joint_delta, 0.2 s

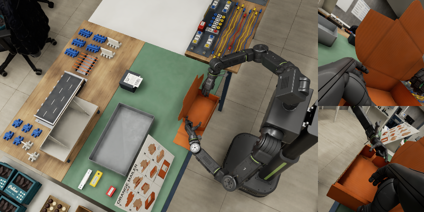R joints 53 41 -60 98 88 -69 -36, 482 -98 112, -9 1 -100, 15 99 0, 53, tips 12 6 105, 18 72 105, 4 72 105, -10 72 102, -23 75 92. L joints 14 41 -36 89 139 -29 -19, 504 112 77, -3 -99 -16, -100 4 -2, 55, tips 9 5 103, 10 -87 103, 5 -37 63, -8 -34 56, -18 -32 51. Torso joints 784. Base. Camera 266 788 1853, 25 -34 -91, -90 -44 -8

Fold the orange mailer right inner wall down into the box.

R508450460535406551617500t500500500i500500500m500500500r500499500l499502499 L511521484523499521536502t503504501i502501501m500500500r500500500l500500501 B500500500
